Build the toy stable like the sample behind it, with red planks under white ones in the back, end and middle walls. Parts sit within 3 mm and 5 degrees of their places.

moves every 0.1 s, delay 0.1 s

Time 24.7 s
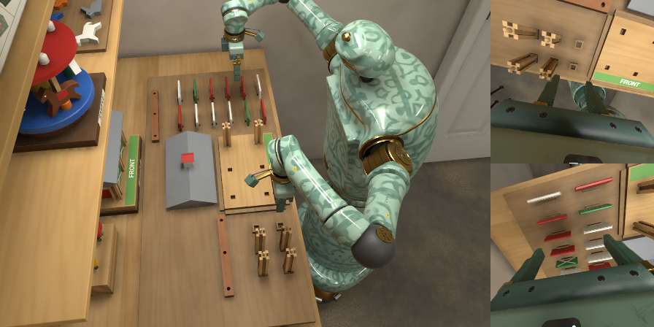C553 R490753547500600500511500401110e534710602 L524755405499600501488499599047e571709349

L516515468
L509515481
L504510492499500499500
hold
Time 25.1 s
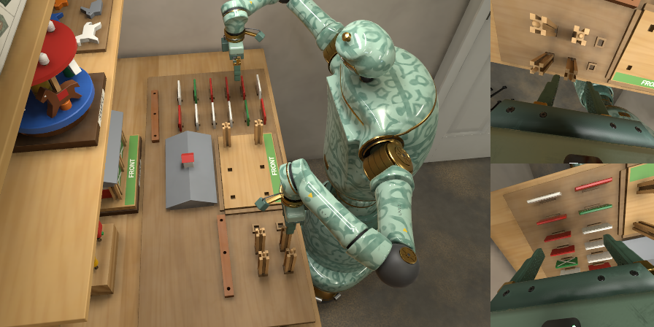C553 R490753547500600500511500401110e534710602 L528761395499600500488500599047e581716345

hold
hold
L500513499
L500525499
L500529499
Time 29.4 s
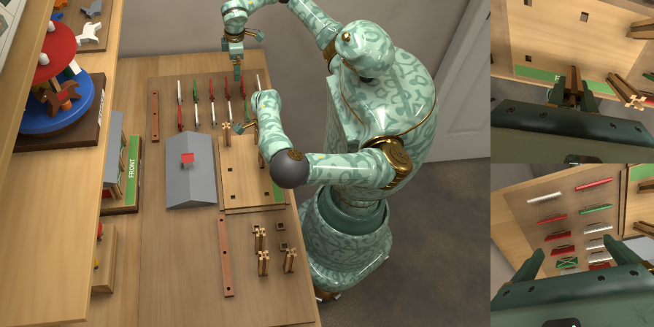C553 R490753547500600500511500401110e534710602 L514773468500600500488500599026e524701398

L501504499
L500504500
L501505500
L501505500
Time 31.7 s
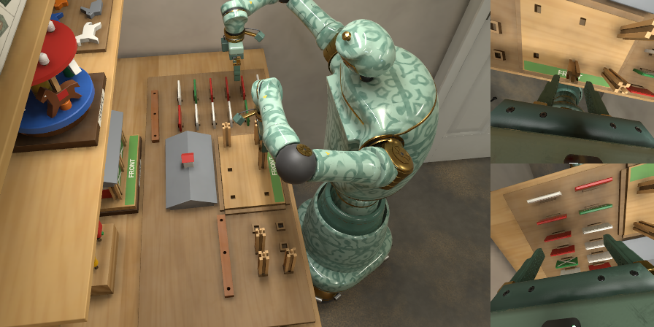C553 R490753547500600500511500401110e534709602 L514756466500600500488500599047e530691395

L499467465
L498483454
L498497448e520512457
L498505446
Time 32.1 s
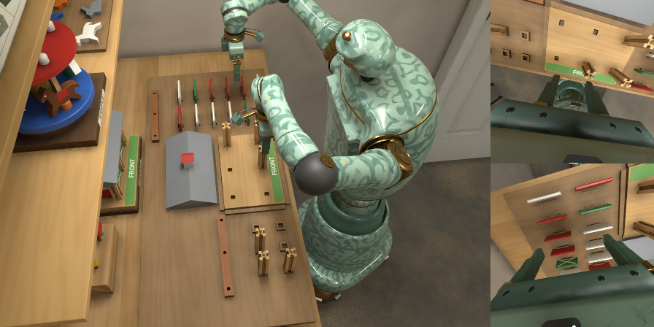C553 R490753547500600500511500401110e534709602 L513747449499600500488500599047e539690380

L497510446
L497510446
L498511446
L498511446
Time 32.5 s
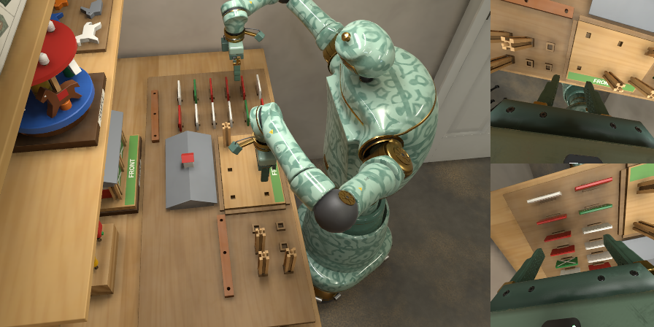C553 R490753547500600500511500401110e534710602 L511750426499600500488499599047e550698364

L498511446
L498512447499500499500
L498514448
L498515452
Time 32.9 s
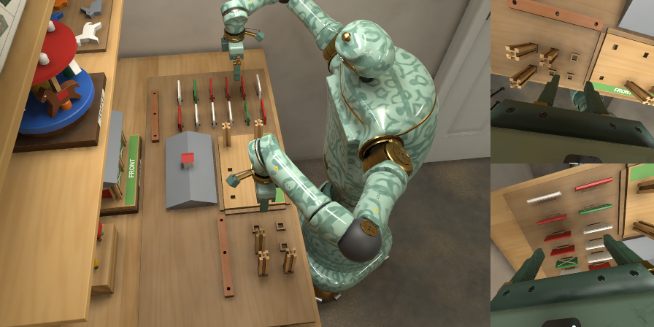C553 R490753547500600500511500401110e534710602 L510755404500600501489499599047e562708353

L498517465
L499516479
L500511491
hold
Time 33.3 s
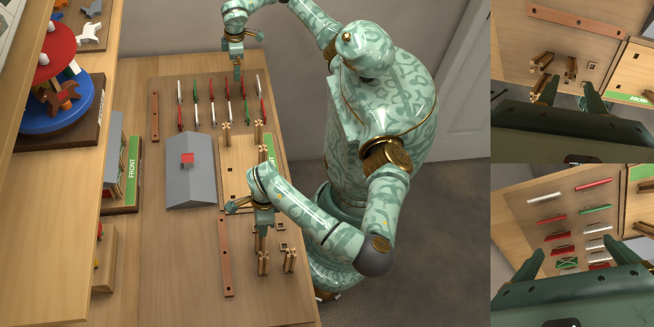C553 R490753547500600500511500401110e534710602 L510761393500600500489500599047e567713349

L501500499
hold
L500502500
L500512500
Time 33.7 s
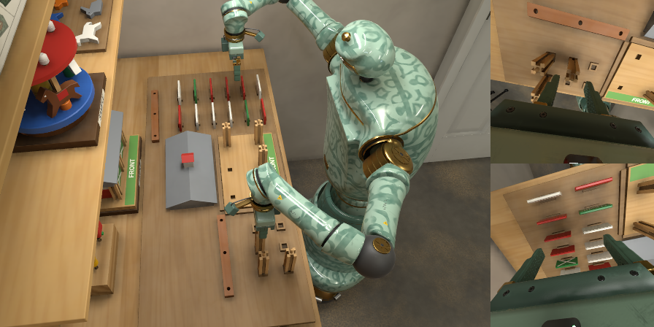C553 R490753547500600500511500401110e534710602 L510761393500600500488500599047e568713349

L500523500
L500528499
L500527500
L500523500
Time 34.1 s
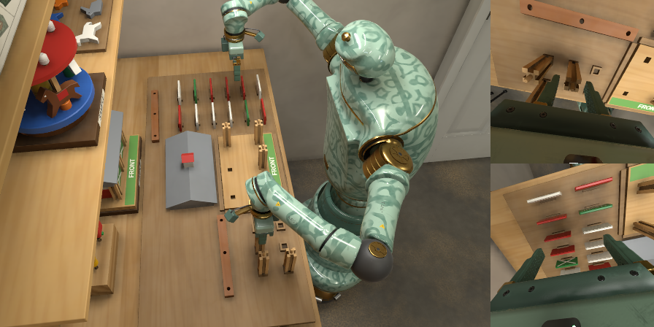C553 R490753547500600500511500401110e534710602 L509772393500600500488500599047e567718348

L501518500
L501510500
hold
hold
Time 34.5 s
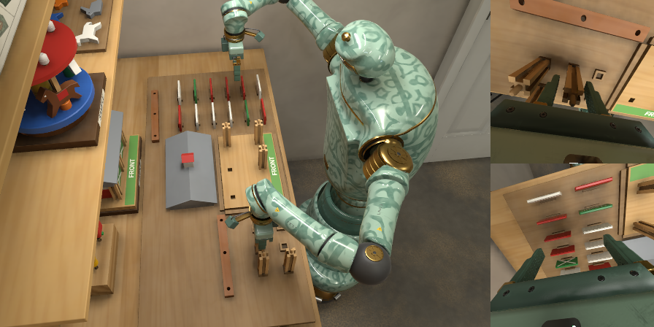C553 R490753547500600500511500401110e534710602 L509777393500600500488500599047e567720348

L500499500500500500469
hold
hold
hold
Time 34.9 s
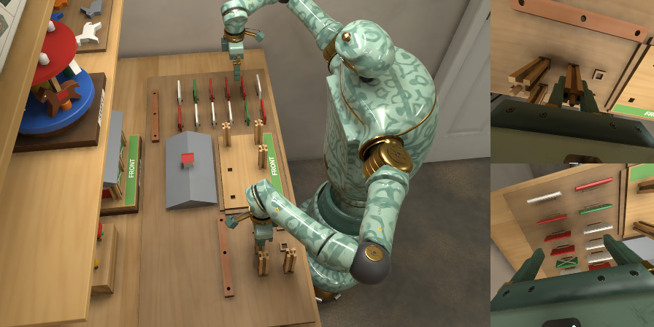C553 R490753547500600500511500401110e534710602 L509777393500600500488500599026e567720348

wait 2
L500488503
L498476508
L492476525
L487483542
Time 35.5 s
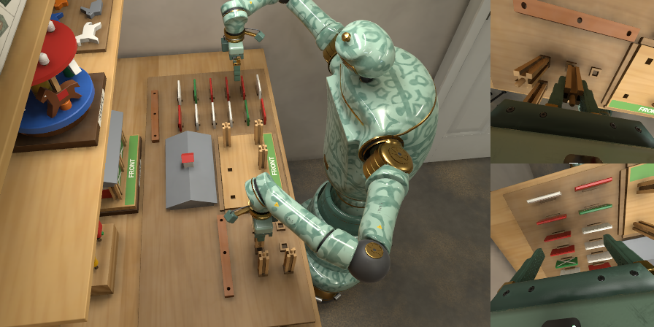C553 R490753547500600500511500401110e534710602 L508770398500600500488500599026e563716350

L483490552
L483494554
L483496554
L483497554
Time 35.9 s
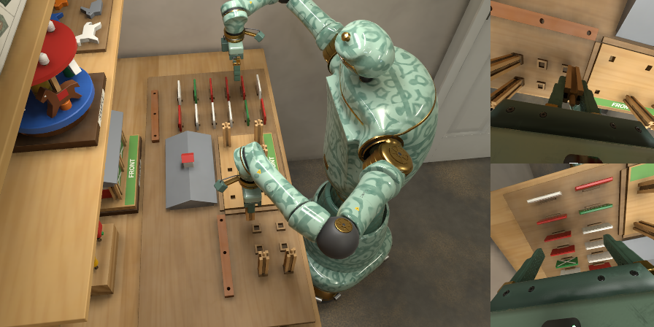C553 R490753547500600500511500401110e534710602 L501767420501600499488501599026e545709363

L483497554
L483498554
L483498553
L483498553
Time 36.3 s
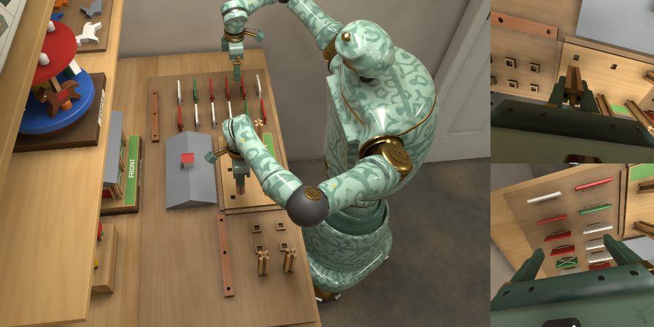C553 R490753547500600500511500401110e534710602 L493767443501600499488501599026e531706381

L483500553
L485503550
L489508536
L493512521
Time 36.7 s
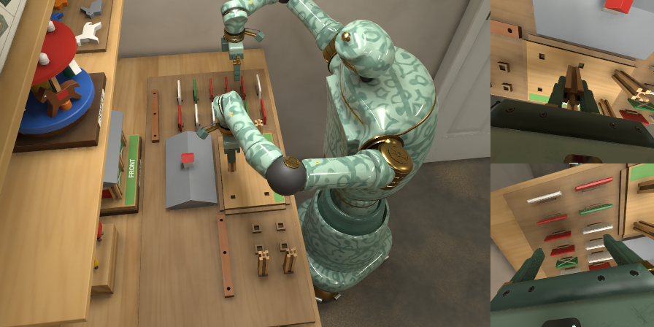C553 R490753547500600500511500401110e534710602 L487768463501600499489501599026e522706399

L497509509
hold
hold
hold
L500501499
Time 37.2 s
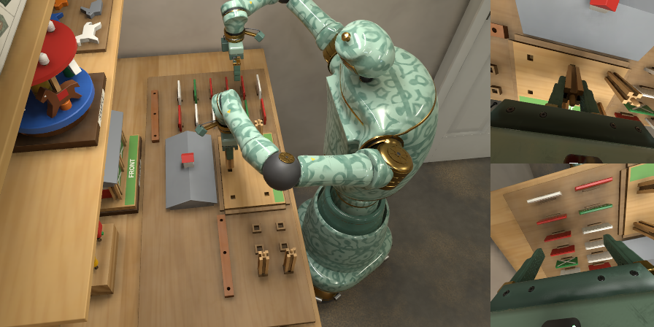C553 R490753547500600500511500401110e534710602 L486770465500600500488500599026e521708401

L500503499500500501500
L501504499
L501504500
L501504500
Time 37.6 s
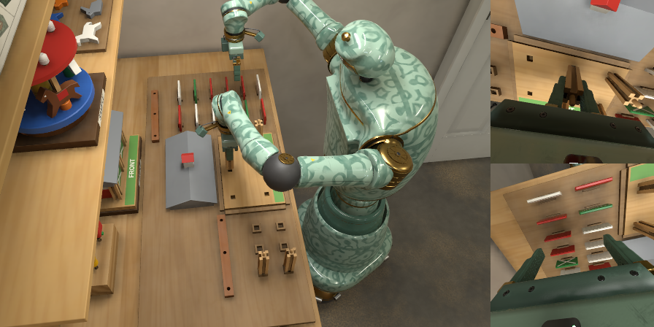C553 R490753547500600500511500401110e534710602 L486772465499600500488500599026e521709401

L501505500
L501505500
L500504499
L500504500
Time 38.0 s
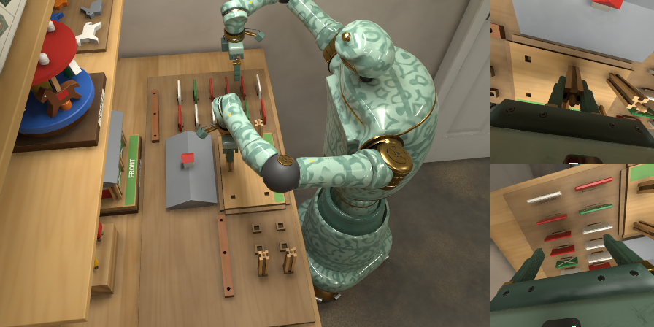C553 R490753547500600500511500401110e534710602 L486774465500600500488500599026e521710401

L500504500
L501504500
L501504500
L501503500
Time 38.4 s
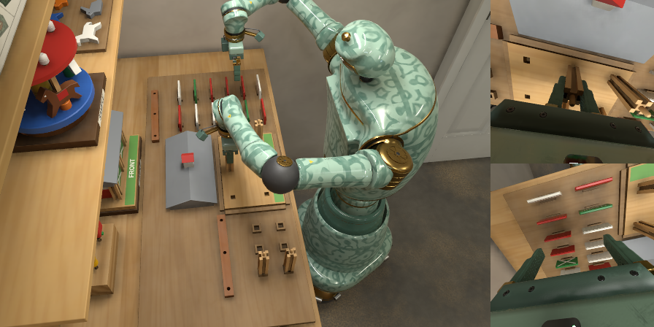C553 R490753547500600500511500401110e534710602 L486776465500600500488500599026e520711401

hold
L500500500
hold
hold
L501500500500499500521
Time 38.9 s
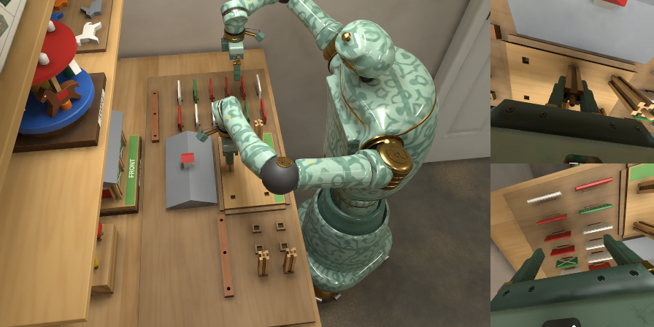C553 R490753547500600500511500401110e534710602 L486777465500600500488500599026e520711401

hold
hold
hold
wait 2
L500487500
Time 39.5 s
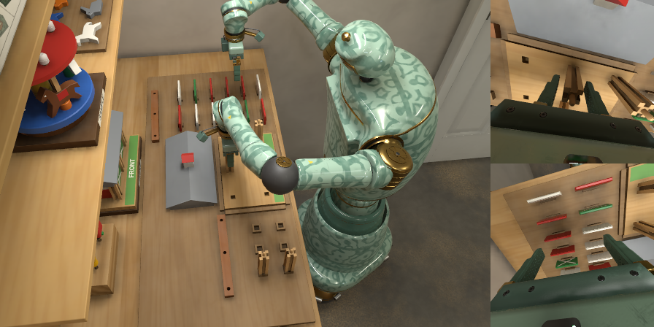C553 R490753547500600500511500401110e534710602 L486777465500600500488500599047e520711401

L500473499
L502460498
L504453494
L508453485
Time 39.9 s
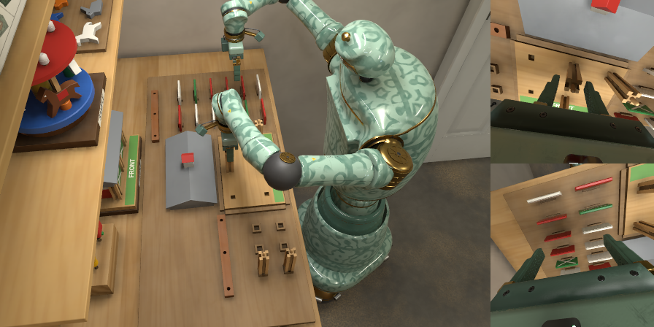C553 R490753547500600500511500401110e534710602 L487765464500600500488500599047e523702400

L514460475
L519473464
L522486457e522496458
L524497454
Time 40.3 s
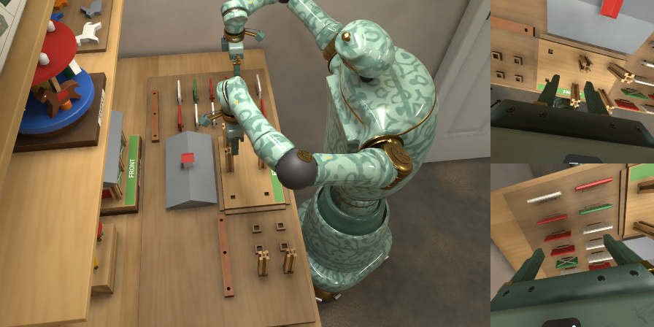C553 R490753547500600500511500401110e534710602 L493750452499600500487500599047e532695387

L524502453
L524503452
L525504452
L525504452
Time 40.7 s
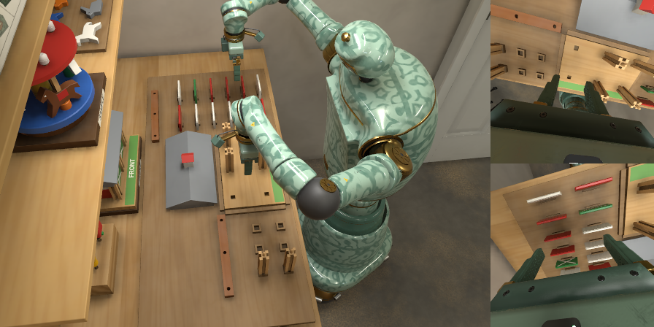C553 R490753547500600500511500401110e534710602 L502750433499600500487500599047e544698369

L524504453
L524504453
L525504453
L525505453
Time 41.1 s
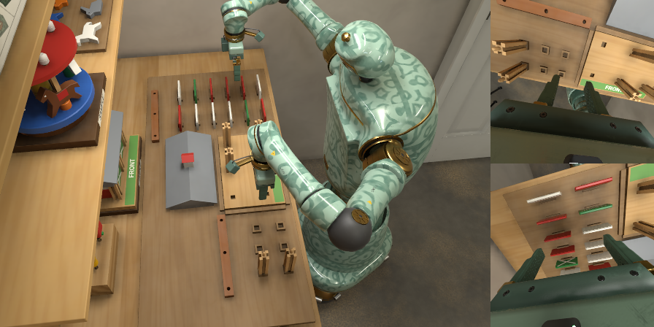C553 R490753547500600500511500401110e534710602 L514752410499600500488500599047e561704354

L524505453
L524505453
L524506453
L523510455
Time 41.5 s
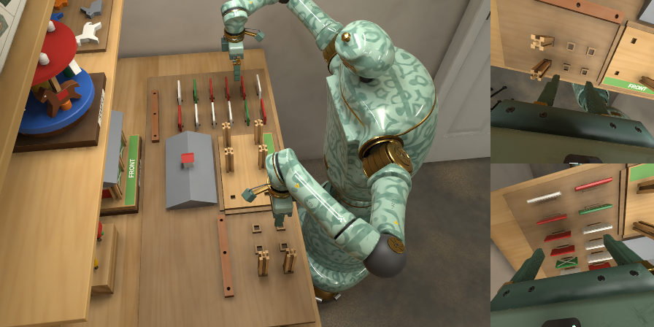C553 R490753547500600500511500401110e534710602 L522753393499600500488499599047e580714345

L521514460
L515518472
L508518485
L503512495
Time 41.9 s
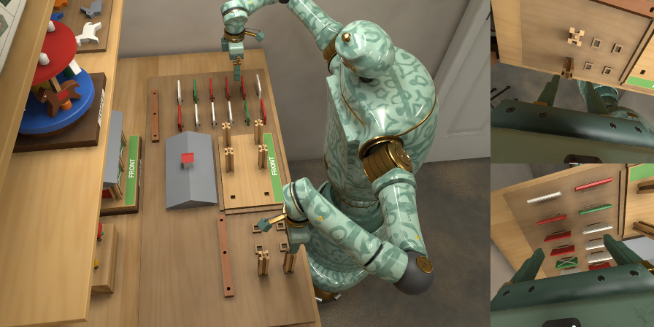C553 R490753547500600500511500401110e534710602 L530760378499600500488500599047e592724343

hold
hold
hold
L500512499500501499500
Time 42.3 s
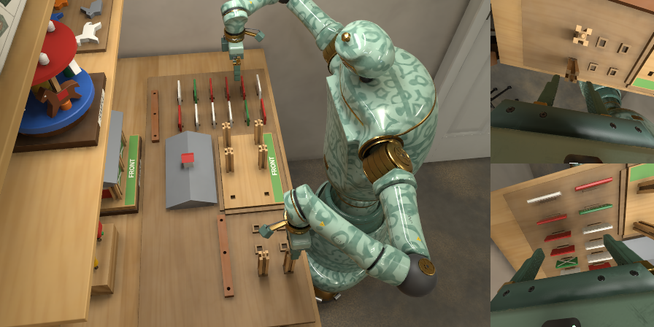C553 R490753547500600500511500401110e534710602 L530761378500600500488500599047e592724343

L500524499
L501528499
L501526500
L501523500
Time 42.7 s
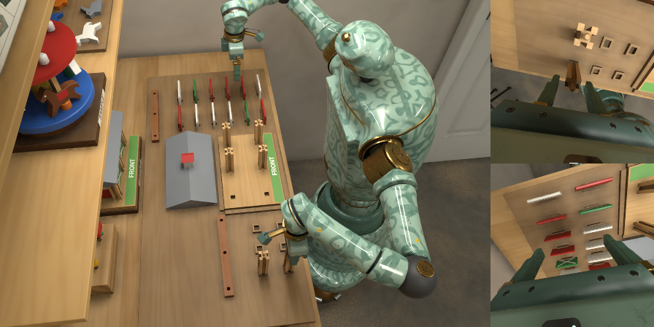C553 R490753547500600500511500401110e534710602 L530772378501600500489500599047e593727343

L500519500
L500510500
hold
hold
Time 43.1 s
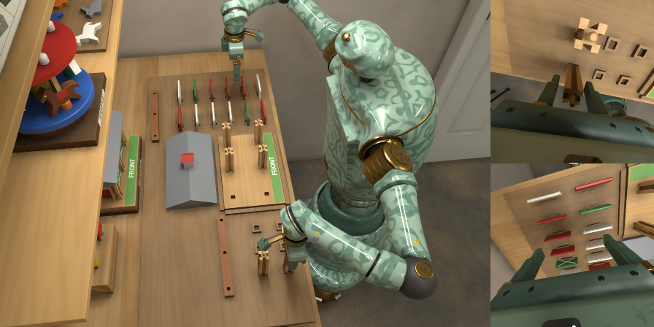C553 R490753547500600500511500401110e534710602 L530777378500600500489500599047e594727343

L501500500500500500469
hold
hold
hold
hold
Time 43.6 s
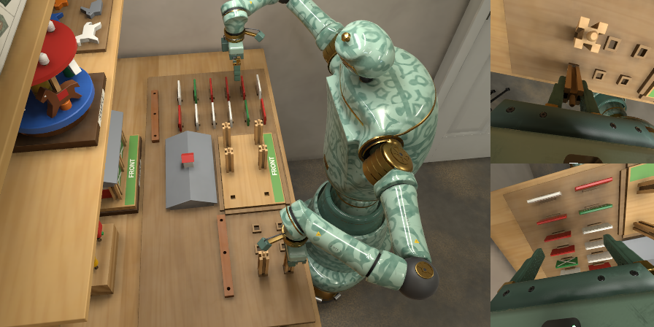C553 R490753547500600500511500401110e534710602 L530777378500600500489500599026e594728343

hold
L500489501
L499479505
L496477520
L493481535500500500500
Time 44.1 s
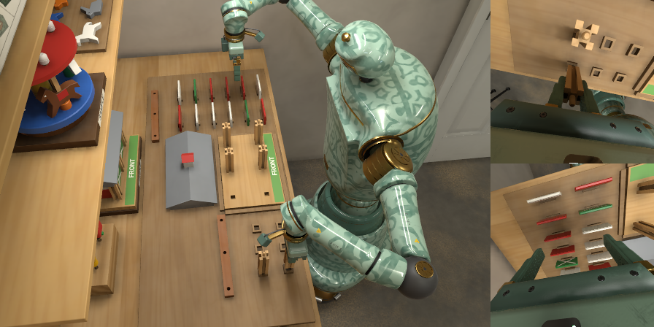C553 R490753547500600500511500401110e534710602 L529771381500600500488500599026e591725343

L490488544
L490493548e460475510
L490496549
L490497549
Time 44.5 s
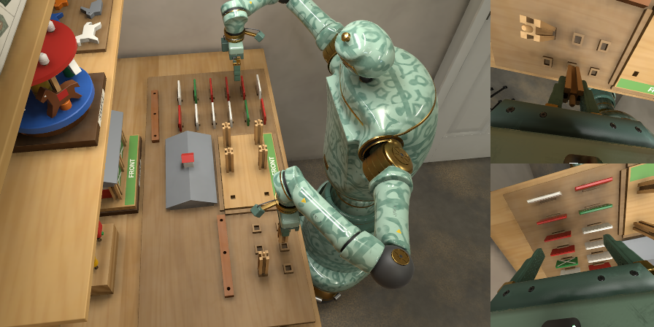C553 R490753547500600500511500401110e534710602 L525767401501600499488501599026e573715347

L490498549
L490498549
L490498549
L490498549
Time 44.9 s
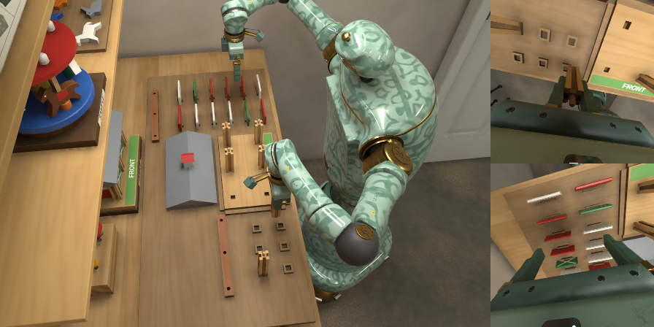C553 R490753547500600500511500401110e534710602 L521767421501600499488501599026e554707357

L490501547
L491504543
L494508531
L497511517
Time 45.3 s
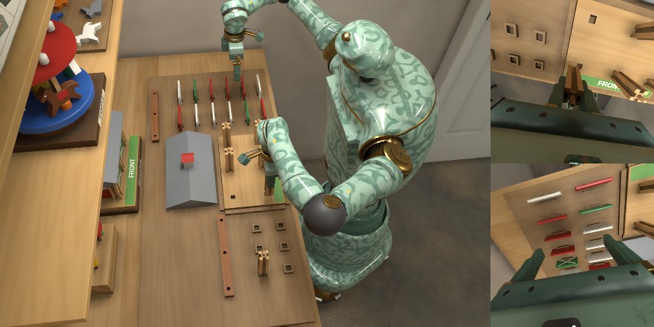C553 R490753547500600500511500401110e534710602 L517768439501600499488501599026e540703371

L499508507
hold
hold
hold
L500501500
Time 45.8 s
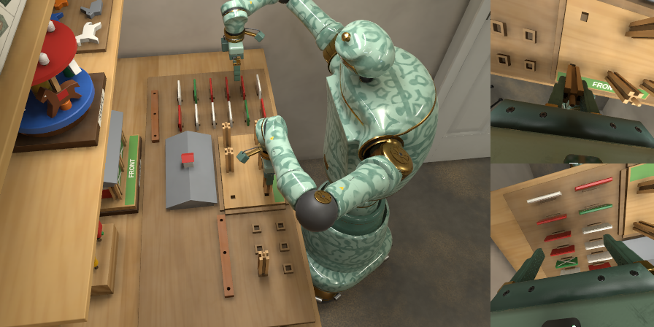C553 R490753547500600500511500401110e534710602 L517770441501600500488500599026e538704372

L500503500
L500504500
L501505500
L501505500
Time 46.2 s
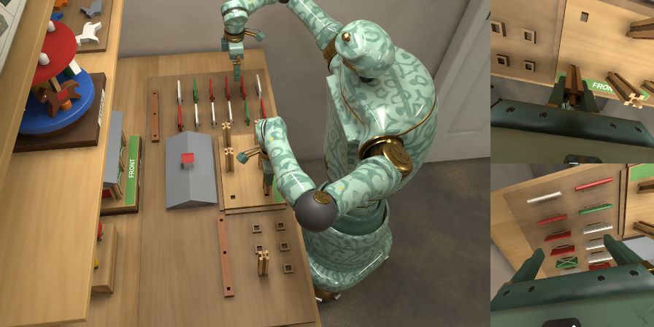C553 R490753547500600500511500401110e534710602 L517772441501600500488500599026e538705372

L500504499
L500504499
L501504500
L501504500
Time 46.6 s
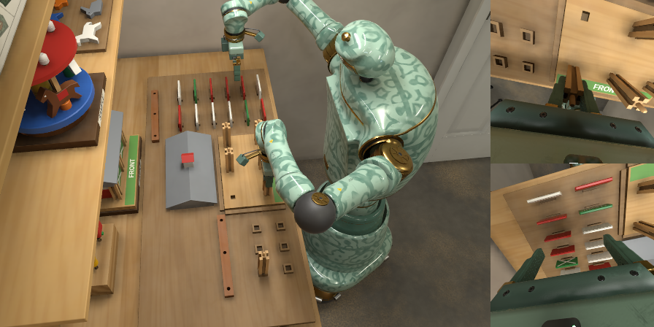C553 R490753547500600500511500401110e534710602 L517774440501600500488500599026e537706372

L501505500
L500505500
L501505500
L501503500
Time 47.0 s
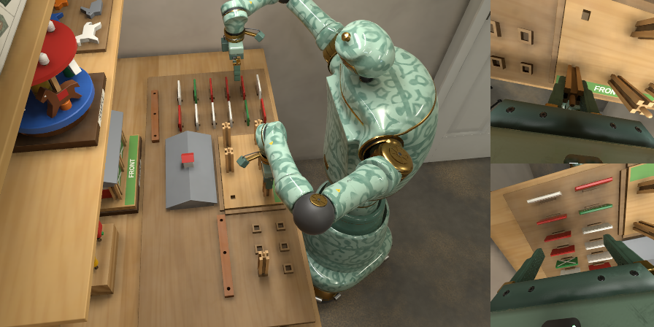C553 R490753547500600500511500401110e534710602 L517776440501600500488500599026e537708372

hold
hold
L501500500500500500521
hold
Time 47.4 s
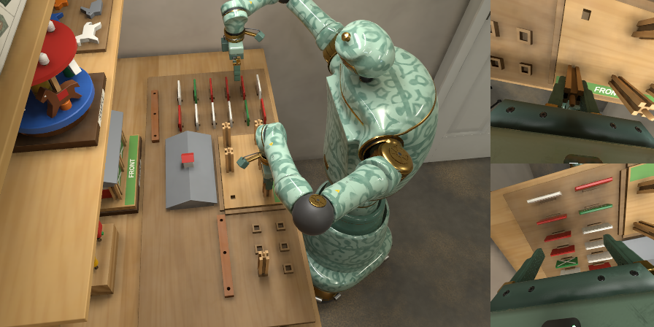C553 R490753547500600500511500401110e534710602 L517777440500600500488500599026e537708372

L500500500
hold
hold
hold
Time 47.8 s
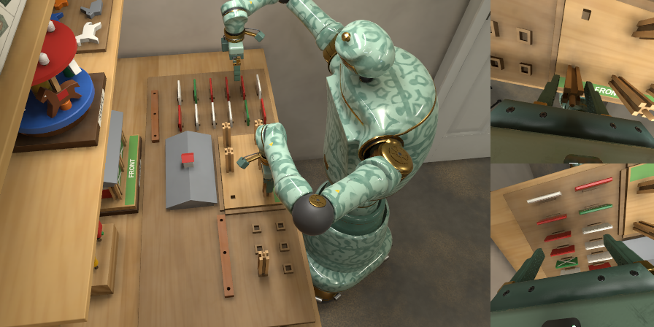C553 R490753547500600500511500401110e534710602 L517777440501600500488500599047e537708372

L501486500
L501471500
L501458500
L500451497
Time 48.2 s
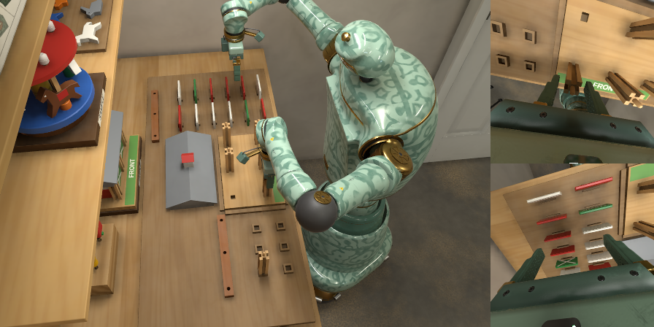C553 R490753547500600500511500401110e534710602 L517767440500600500488500599047e540701372

L500449488
L499454478
L498470464
L496486452
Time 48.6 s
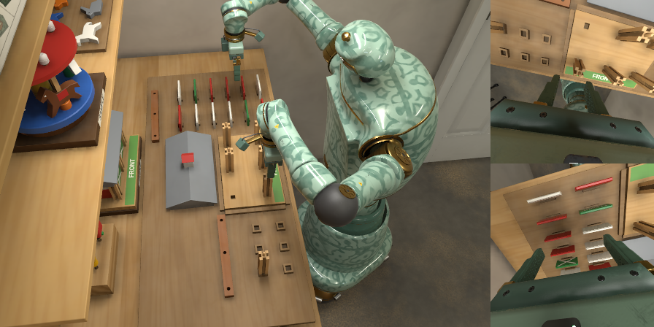C553 R490753547500600500511500401110e534710602 L516748431500600500488500599047e550694366

L495499446
L496507445
L497512446
L496513446
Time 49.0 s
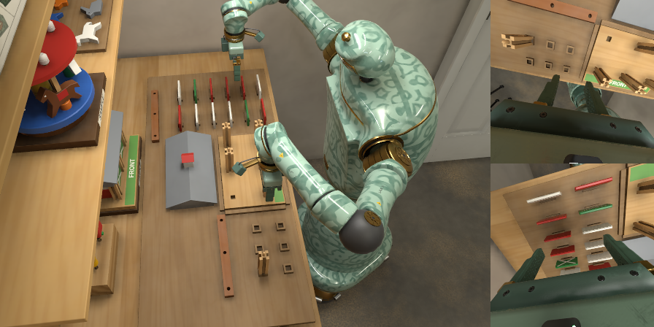C553 R490753547500600500511500401110e534710602 L514750406500600501489499599047e563702354

L496513445
L496513446
L496515447
L497517451
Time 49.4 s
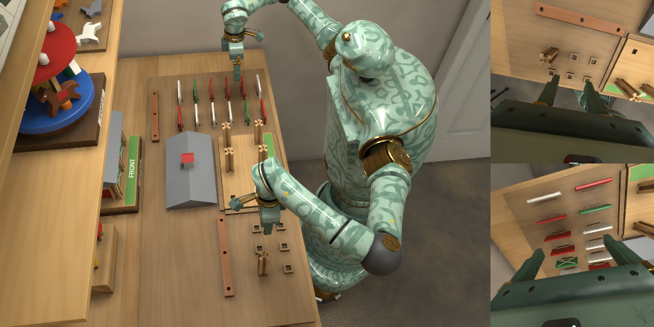C553 R490753547500600500511500401110e534710602 L512755387500600501489499599047e573712348

L498518464
L499517478
L500511490
L500504497
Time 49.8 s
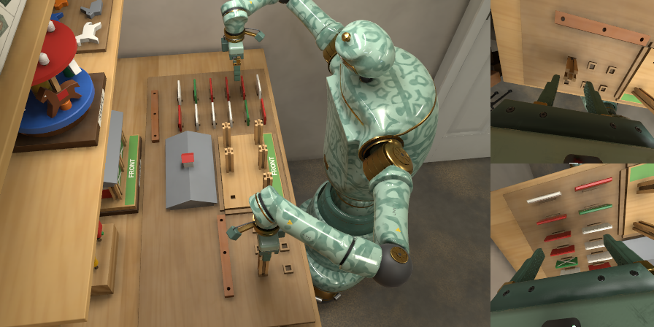C553 R490753547500600500511500401110e534710602 L511761376500600500489500599047e577717346

hold
hold
L500512500
L500523500
L500528500
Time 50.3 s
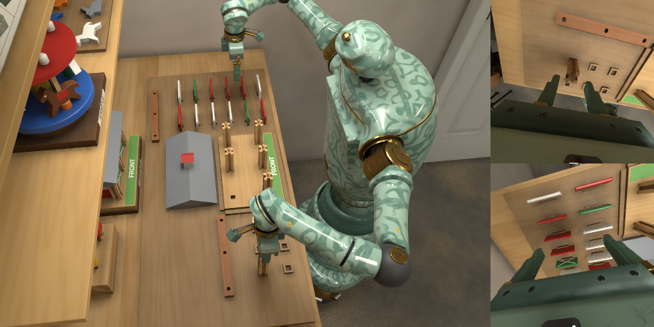C553 R490753547500600500511500401110e534710602 L511765376500600500488500599047e577719345

L501527500
L501523500
L501518500
L500511500
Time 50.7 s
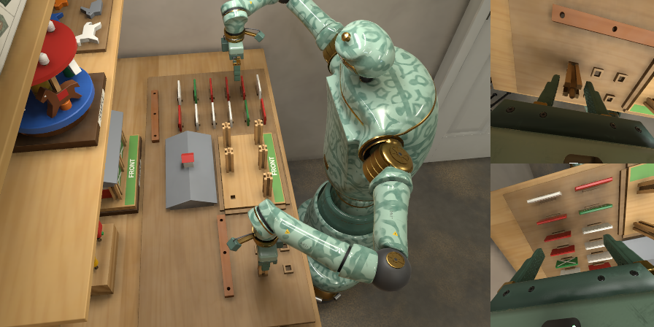C553 R490753547500600500511500401110e534710602 L511776376500600500488500599047e577722345

hold
hold
L501499500500500500469
hold
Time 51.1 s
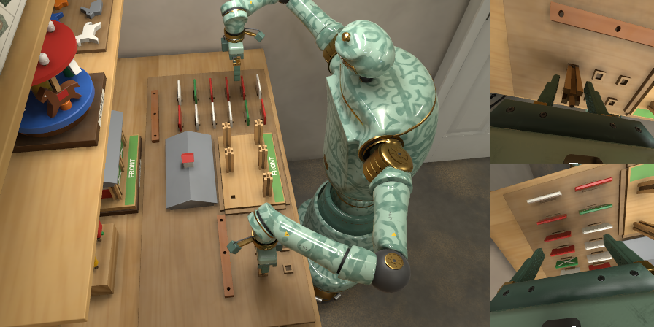C553 R490753547500600500511500401110e534710602 L511777376500600500488500599046e577722345

hold
hold
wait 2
L500489502
L499478505
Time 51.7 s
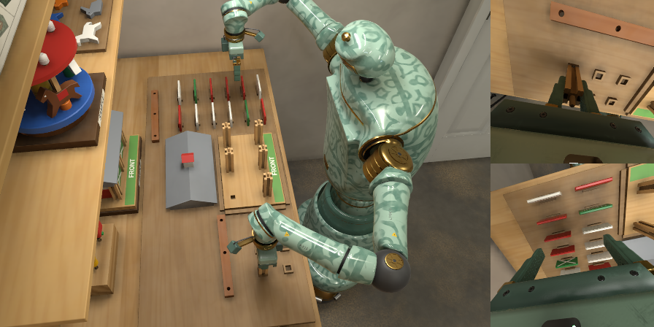C553 R490753547500600500511500401110e534710602 L511777376500600500488500599026e577722345

L493477520
L487482535
L484488544
L484493547
